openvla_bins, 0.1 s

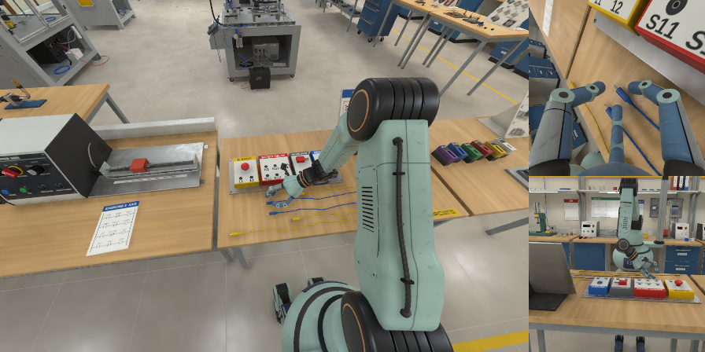R 34 92 764, -73 47 49, 67 36 65, 39, tips 0 -28 147, 23 14 147, -23 14 146. Base. Camera 715, 0 -58 -81

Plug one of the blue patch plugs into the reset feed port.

129 122 127 128 128 128 97 128 126 128 130 129 128 126 130 128 128 128 128
